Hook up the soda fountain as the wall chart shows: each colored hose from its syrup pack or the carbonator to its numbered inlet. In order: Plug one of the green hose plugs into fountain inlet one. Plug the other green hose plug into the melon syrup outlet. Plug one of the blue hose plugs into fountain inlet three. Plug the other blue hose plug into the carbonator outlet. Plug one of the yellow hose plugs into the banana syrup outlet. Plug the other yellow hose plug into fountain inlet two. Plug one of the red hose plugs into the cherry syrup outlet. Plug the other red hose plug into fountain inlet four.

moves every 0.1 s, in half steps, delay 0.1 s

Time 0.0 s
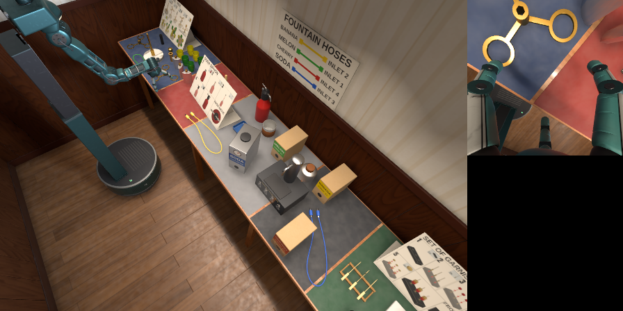C559 R374828604517597516570500429148t500416653i573542653m427542653e315776557

hold
R498490494498504500500t500506500i495497500m505497500
R492476482494508502500t500512500i490494500m510494500
R492468468490518502500t500511500i490494500m510494500
R496472456486526502500t500509500i491495500m509495500
R498482448482530502500t500506500i491495500m509495500
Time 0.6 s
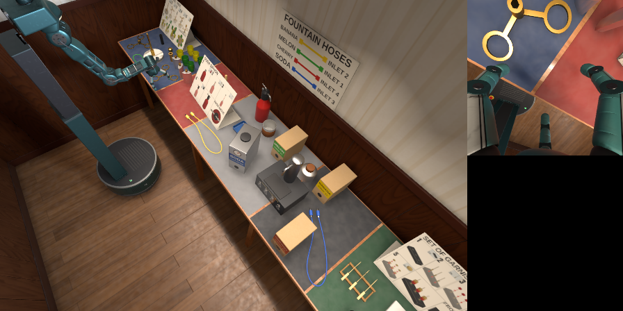C559 R372823599517598510563497422127t500428653i562536653m438536653e314776556

R502488444480532500500t500505500i491495500m509495500
R504492442478532498500t500505500i491495500m509495500
R504494442478532498500t500507500i491495500m509495500
R502496440480532496500t500508500i490494500m510494500
R500496438480532494500t500508500i490494500m510494500
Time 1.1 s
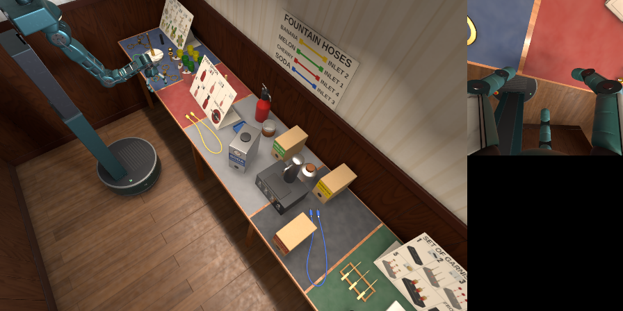C559 R373820584517598487538481410100t500438653i549528653m451528653e310778554

R498496436480532494500t500508500i490494500m510494500
R498494436480532494500t500508500i490494500m510494500
R498494434482532492500t500508500i489494500m511494500
R496492432482534492500t500510500i489494500m511494500
R494492430482534492500t500512500i489493500m511493500
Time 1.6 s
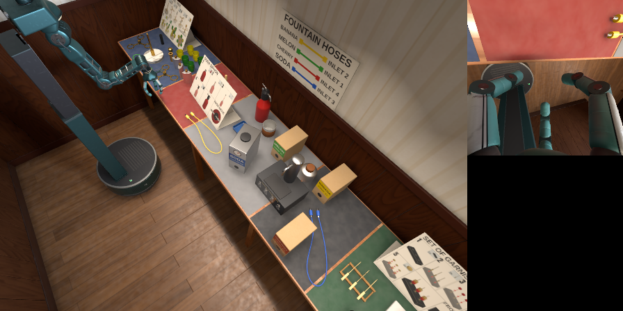C559 R372819566516593466509464407067t500451653i533519653m467519653e306780551

R492490428482532492500t500512500i489494500m510494500
R490490426482532492500t500513499i495497499m505497499
R488490426484534492500t500513499i496498499m504498499
R488488426484534494500t500502499i497498499m503498499
R486486426484534494500t500508497i485491494m515491494
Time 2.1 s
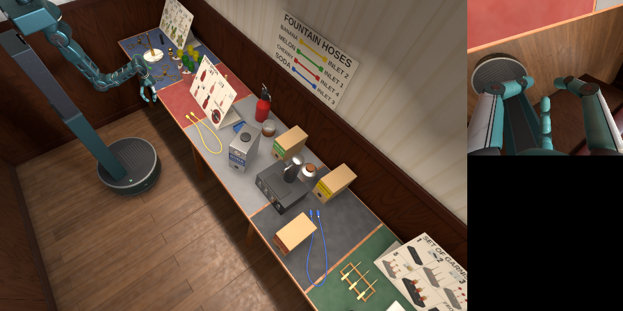C559 R369816546508586449478452415037t500471652i522513652m478513652e301781548

R484486428484534494500t500502500i499500500m501500500
R482486430484536494500
R482484430484536494500t500501502
R480482432484534496500t500502499i498499499m502499499
R478482436484534496500t500514494i482490490m518489490
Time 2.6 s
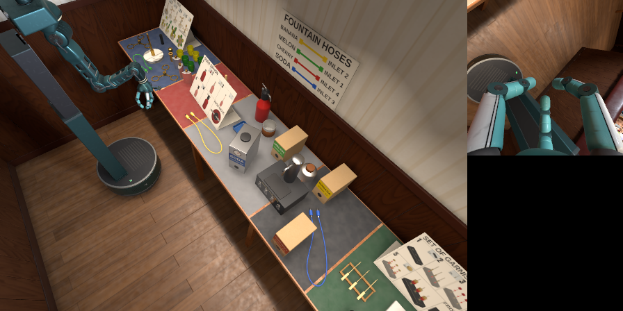C559 R364812526494578437451443434032t500474652i520511652m480512652e298781546

R476482438484534496500t500502501i502501501m499501501
R474482442484534496500t500505499i496498498m504498498
R474482448482532496500t500494503i511506505m489506505
R478484458482528498500
R482488470486522498500
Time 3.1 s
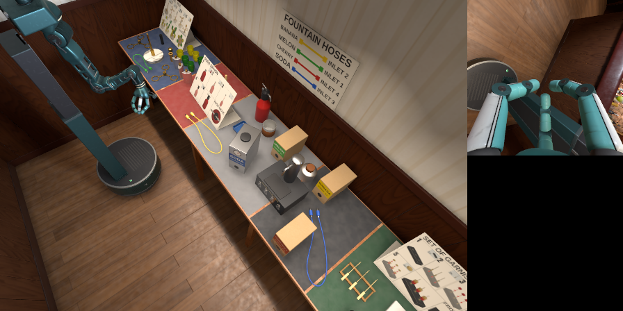C559 R357807511476569431433437461023t500478651i516509651m484509651e298781545

R488492482490514498500
hold
hold
hold
B501500502
B502500508
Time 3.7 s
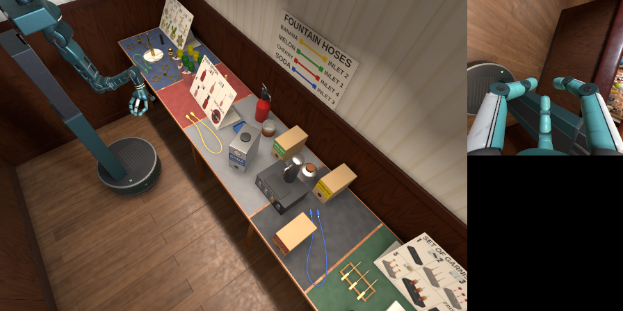C559 R355805508471565430429436470032t500476652i521512652m479512652e298781544

B504500516
B506500525
B509500533
B511500541
B513501547
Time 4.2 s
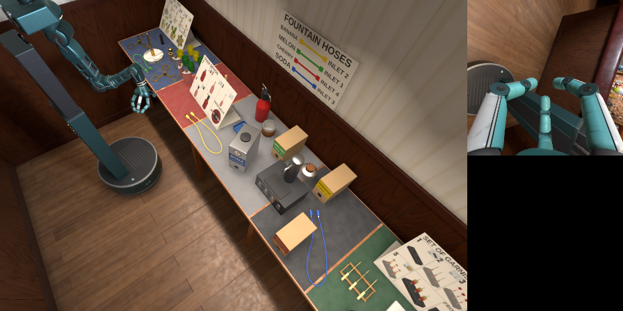C559 R358805515476565428431436466032t500476652i521512652m479512652e299781548

B514501554
R500500502 B516501560
B518501565
B520501571
B520501576
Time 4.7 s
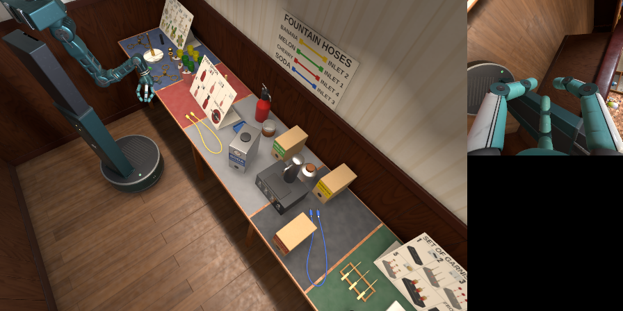C559 R364805539491565424440436452032t500476652i521512652m479512652e300781560

B521502579
B522502582
B523502584
B523502584
B523502586
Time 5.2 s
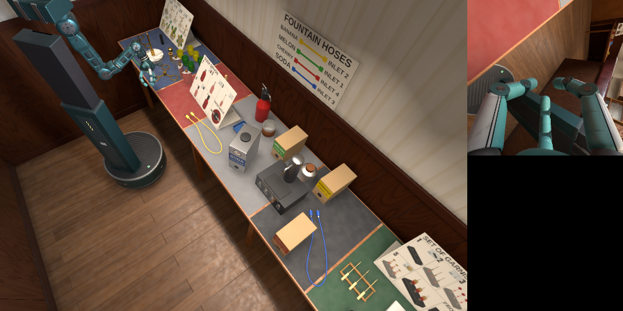C559 R365805576513565425456436437032t500476652i521512652m479512652e297781576

R500500502 B523502585
B523502584
B522502582
B521502579
B521502576
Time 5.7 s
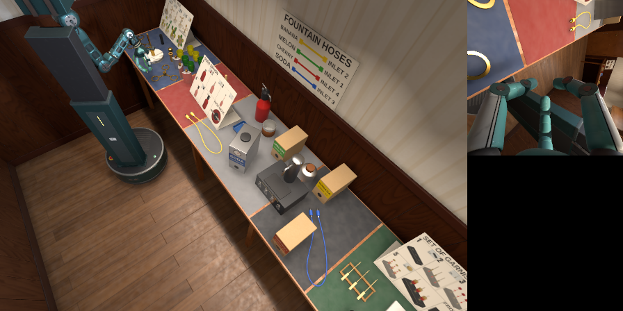C559 R354805613535565432478436427032t500476652i521512652m479512652e289781592

B520502572
B518502566
B516501561
B515501556
B513501550
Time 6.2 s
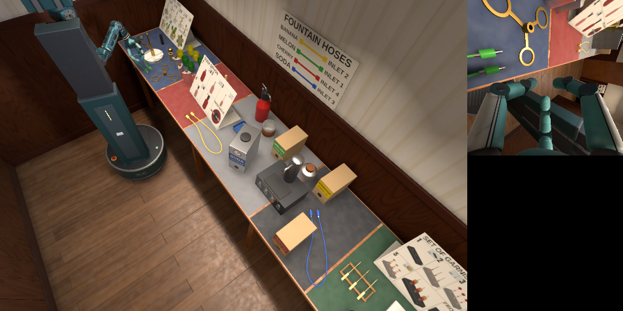C559 R336805640552565444497436423032t500476652i521512652m479512652e279781603

B512501543
R500500498 B510501535
B507501527
R502500498 B505501520
B503501512
